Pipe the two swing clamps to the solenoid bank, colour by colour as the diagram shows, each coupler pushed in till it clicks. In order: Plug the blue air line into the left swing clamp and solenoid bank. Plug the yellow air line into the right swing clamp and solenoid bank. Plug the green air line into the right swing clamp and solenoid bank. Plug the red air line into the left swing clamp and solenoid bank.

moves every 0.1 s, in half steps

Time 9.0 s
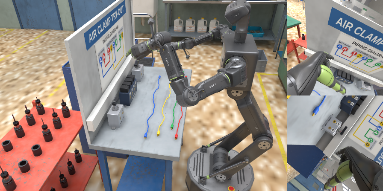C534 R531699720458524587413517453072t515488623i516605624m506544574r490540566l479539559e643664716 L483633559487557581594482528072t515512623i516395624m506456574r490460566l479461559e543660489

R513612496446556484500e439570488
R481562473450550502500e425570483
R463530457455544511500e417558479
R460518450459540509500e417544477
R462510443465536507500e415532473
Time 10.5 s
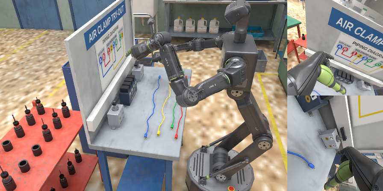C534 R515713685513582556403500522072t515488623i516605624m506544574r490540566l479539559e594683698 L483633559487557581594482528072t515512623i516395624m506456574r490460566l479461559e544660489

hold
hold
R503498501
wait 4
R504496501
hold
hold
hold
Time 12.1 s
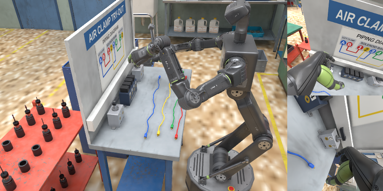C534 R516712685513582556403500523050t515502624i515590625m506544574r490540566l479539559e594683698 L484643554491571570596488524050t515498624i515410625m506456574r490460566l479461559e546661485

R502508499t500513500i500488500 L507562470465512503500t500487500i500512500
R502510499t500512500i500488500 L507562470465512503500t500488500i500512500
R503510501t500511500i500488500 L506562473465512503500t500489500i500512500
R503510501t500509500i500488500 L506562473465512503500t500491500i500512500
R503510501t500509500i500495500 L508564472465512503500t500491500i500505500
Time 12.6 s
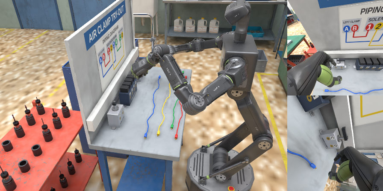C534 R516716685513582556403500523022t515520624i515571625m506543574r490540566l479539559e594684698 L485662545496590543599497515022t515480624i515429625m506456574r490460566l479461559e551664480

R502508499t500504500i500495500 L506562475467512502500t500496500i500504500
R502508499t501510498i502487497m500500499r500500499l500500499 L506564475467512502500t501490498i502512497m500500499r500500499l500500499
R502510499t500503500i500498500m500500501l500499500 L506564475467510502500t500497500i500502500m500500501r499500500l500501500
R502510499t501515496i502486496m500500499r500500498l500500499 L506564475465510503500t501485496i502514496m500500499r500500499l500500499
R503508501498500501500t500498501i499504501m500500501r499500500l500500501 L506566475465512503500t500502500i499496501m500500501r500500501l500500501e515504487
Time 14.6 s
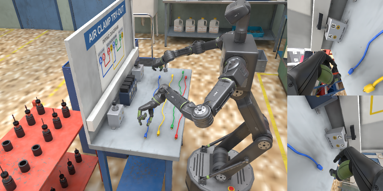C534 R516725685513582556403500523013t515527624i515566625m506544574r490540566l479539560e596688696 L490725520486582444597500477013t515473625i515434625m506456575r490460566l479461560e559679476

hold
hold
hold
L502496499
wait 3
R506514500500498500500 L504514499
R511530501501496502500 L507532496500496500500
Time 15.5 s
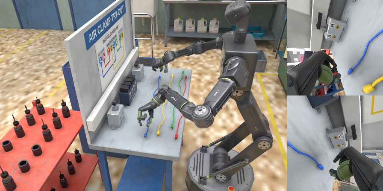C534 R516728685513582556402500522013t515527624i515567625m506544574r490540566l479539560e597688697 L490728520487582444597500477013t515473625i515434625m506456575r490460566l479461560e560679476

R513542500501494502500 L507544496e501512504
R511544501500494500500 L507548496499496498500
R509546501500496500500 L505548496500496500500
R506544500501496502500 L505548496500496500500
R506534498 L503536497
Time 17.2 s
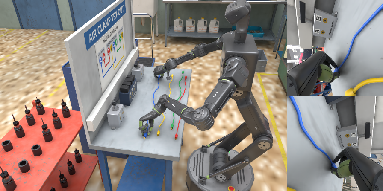C534 R518742685509582557401499517004t514534625i515563626m506543574r490540566l479539560e602694696 L491743519489582443598499481004t515467625i515439626m506456575r490460566l479461560e561685478

Rt502512496i502487496m500500499r500500499l500500499 Lt502477491i504523490m500500497r500500497l500500497
Rt503523490i504476490m500500497r500500497l500500497 Lt503472487i505526487l501500497
Rt504532485i506468484l501500497 Lt502480492i503518492m500500497r500500497
R503498501m500500497r500500497e497492503 L503496501t502486495i502512495m500500497r500500497l501499498
R504486499i506468484m500500497r500500497l501501498 L503484501i502513495m500500497l500500498
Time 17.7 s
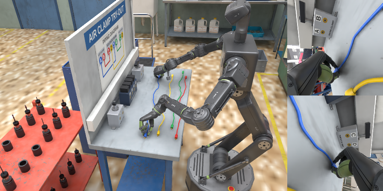C534 R518742685509582557402499517001t515536624i516561626m506544572r490540563l479539557e601693696 L491743519490582443598499481002t515465624i516441625m506456571r490460562l479460556e561685478

R503468497m500500497l500500498 L501466504m500500497r500500497l500500498
R500440494t503524490i504475489m500500497r500500497l500500498 L502440508m500500497r500500497l500500498
R498420488498498501500t503515495i502483494m500500497r500500497l500500498 L505420509500502500500
R499412484497486499500t503514495i502485494m500500497l500501498 L506412511500514500500m500500497r500499497l500499498
R500412481499476498500m500500497r500501497l500501498 L506414511500526500500e503456476
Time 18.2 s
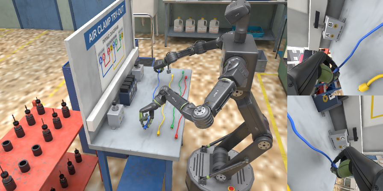C534 R517726682507582556401499513002t515536624i516561626m506544567r491540559l479540554e600688699 L491727521487582444597499476002t515465624i516440625m506456567r490460558l479460553e560679476

R499414477500470500500t502515495m500500497l500501498 L503416510500532500500m500500497l500499498
R497418472500468500500e497462518 L503418510502534499500t502485495i502515495m500500497r499499499
R497420465500466500500m500501498r499501499l500501498 L502420512502536499500t502486495i502514495l500499499
R493424458500466500500 L498424513499536498500m500499498r499499499
R490432451499468498500 L494432515499534498500t502487496r500498499
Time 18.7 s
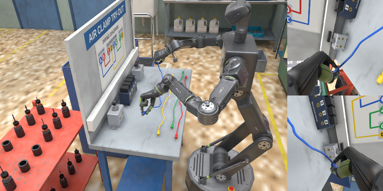C534 R515704673489582556402500482002t515535624i516561625m506545564r490542557l478542551e598678703 L491705524470582451585499447002t515465624i516440625m507456563r490458556l478458551e563668469

R488438443497468499500i503485495m500500499r500501499 L492438515502534499500t502485495i503516494
R485448435498466501500 L490448516502536499500t502487496i502514495
R481458430500466500500 L489458516500536500500t502483494i503517494
R478470425500468500500 L487470519500536500500t503480493i504520492
R475482424498468501500 L483482518502534499500t503477491i504523490
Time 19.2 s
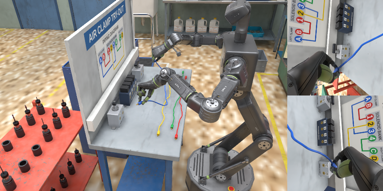C534 R510691655473582550412500452002t515536624i517561625m506545563r490542556l478542551e589674698 L487692529456582464562498422003t515465624i516440625m507455562r490457556l478458551e565663467

R474496422498466501500 L481496519502534499500t503474489i504525488
R473508425498466501500e467500471 L479506520502536499500t504472487i502529485
R471520430498466501500 L477520520500536500500t507471486i501530484
R468532435498466501500t502517494i502483494r500501500 L475530519500536500500
R466544442498468501500 L474542517500536500500i505529485
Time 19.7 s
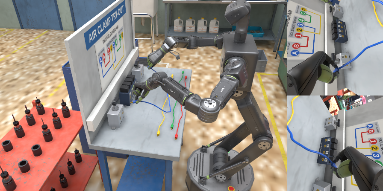C534 R500695634459583538432500427002t515536624i517561625m506545563r490543556l478542551e581676690 L479696535448583481533499406002t514465624i516441625m507455562r490457556l478458551e563664468

R467552450498468501500t502520493i502480493 L474550517502536499500
R468558460498466501500t503523491i503477491 L474558517503536501500
R469566468498466501500t504526489i504474489 L473564513501536502500e477524526
R466570480498466501500t505528487i505471486 L472568511500536500500t503473489i505526488
R467574490500466500500t505531485i503469484 L472570511500536500500t502480493i503519492l500500499
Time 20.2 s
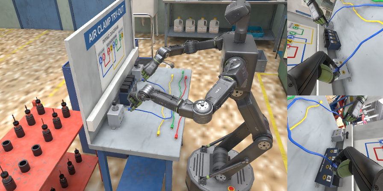C534 R490712622450583523458500409001t514536624i516560626m506545563r490543556l478542551e578682683 L471714539445584500500499400002t517465624i516441625m507455562r490457556l478458551e557671475

R468576498498468501500t506531485 L473574509501534502500t502484494i503516494
R472574503498470501500 L475572506501532502500t501487496i502513496
R478556505501482502500 L483556506501520502500
R487534504501494502500t506527488i505471487 L491534505
R499514503t505519493i503479492r500500499 L499512503
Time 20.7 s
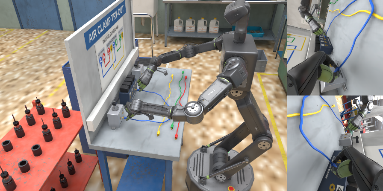C534 R482730622446583512478499403001t514537624i516560626m506545563r490543556l478542551e576687678 L464731540447584512478500402003t517466624i516440625m507455562r490457556l478458550e552681486

Rt504514495i502485494m500501499 L503500501
R503496501t502514495m500501500
hold
hold
R496496508500498500500 L491498499497508499500
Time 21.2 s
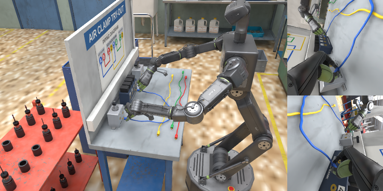C534 R482731622446583512478499403002t516536624i516561625m506546562r490543555l478542550e576687677 L464732540446583512478500402003t517466624i516440625m507455562r490457556l478458550e551681486

R490494514 L485496499499514498500
R485494513501498502500 L484496503499510498500
R488498508 L489496504
R494498502 L495496504
Rt501516494i503483494 Lt499485495i502515494
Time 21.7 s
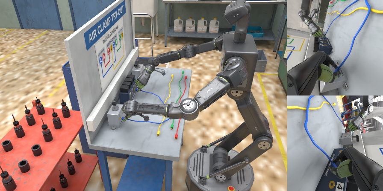C534 R478730624445583511479500402002t516536624i516561625m506546562r490543555l478542550e575686676 L461732541449585515472499404003t517465624i516440625m507455562r490457556l478458550e547680492

Rt501519493i503480493 Lt499482493i503519492
Rt501522491i504477491 L501498502t499483494i503517493
Rt501525490i504474489 Lt500482493i503518493
R499498504t502528488i505471487 Lt500478491i504521491
R499498503t502531485i502469484 L497498503501500502500t501475490i505524490
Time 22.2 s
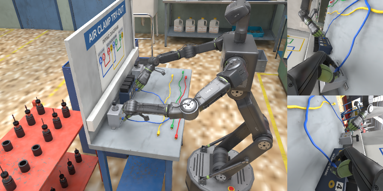C534 R478730624445583511479500402002t516536624i519560626m506546562r490543555l478542550e574686676 L461732541449585514472499404002t517465624i516441625m507455562r490457556l478458550e547680493

R496496506 L494498502t501473488i505527487
R492496509 L491496505t501470486i506529485
R489496510t503530486 L489496504
R487498511 L487496504501498502500
R487496511501502502500 L487496504
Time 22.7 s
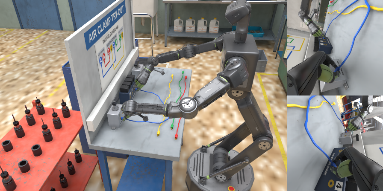C534 R477730624446583511480499402001t516537624i517561626m506546562r490543555l478542550e574686675 L459732541448584515472499404001t518464624i516441625m507455562r490457556l478458550e545680495

R487496511 L487496504
L487496504
R487498511
Lt499472487i506530485
hold
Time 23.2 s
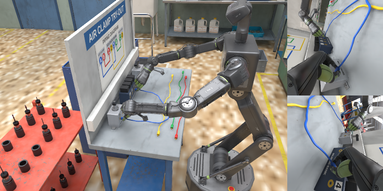C534 R477730624446583511480500402001t517537624i517560626m506546562r490543555l478542550e573686674 L459732541448584515472500404001t518464624i516441625m507455562r490457556l478458550e545680496

Rt501529487i504470485 Lt498473488i506529486
R494498508t500514495i501485495 L494498502t499487496i503515495
R503500503t500499500i500501500 L503500501501500502500t500501500i500499500
R506500500500500500500t500498500i500502500 L506500500500500500500t500502500i500498500
R506500500t500496500i500503500 L508498499t500503500i499497500
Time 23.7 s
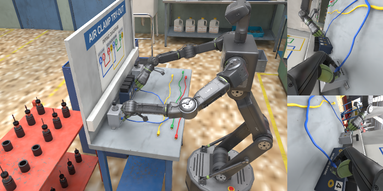C534 R477730624446583511479500402004t516535624i517563626m506546562r490543555l478542550e574686675 L459732541448584515471500404004t519466624i516439625m507455562r490457556l478458550e546680495

R516500499t500497500 L516500499
R530504496 L530504494
R528504497t500498500m500500501r500499501l500500501 L530502494i500501500
Ri499499500m500499505r500498504l501497503 Lt499501500i499500500m500500502r500501502l500500502
R504498501t499498500m500499506r500497505l500499504 Lt498502500m500501507r500502506l500501503
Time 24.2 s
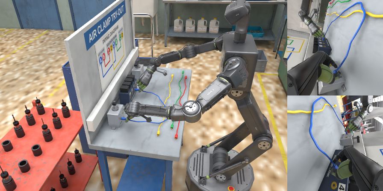C534 R481731624445583511479500402009t516531624i516564626m506545564r490542557l478541551e576687678 L464733540448584515472500404007t518468624i515438625m507455562r490457556l478458551e549682489

Rr500499506l500498506 Li500499500m500501505r500502504l501502506
Rt499500500i500498499m500500506r500499507l500499505 Lt497500500i500501500m500501508r500501507l501502508
R499496498t499504500i500494499m500499506l501499505 Lt498496500i501505500m500500507r500501506
R499496496i500494500 L501496502
R501496496t500504500i500496500 Lt500496500i501506500
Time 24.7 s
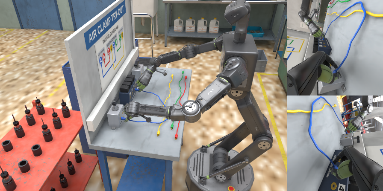C534 R481731623446583511479500402003t515533624i516559625m506544573r490540566l479539559e576687677 L463733540448584515472500404004t515467624i516440626m507456573r490460565l478461560e549682490

Rt500504500i500496500m500500501 L501498504t500496500i500505500
Ri501495500 Lt500496500i500505500
Rt500504500 Lt500496500i500503500
R501496502t500499500i501495500 L501494502t500494498i501508497
R497496503i501494499 L496492501t501485495i503516494m500500497r500500497l501500498e492490507
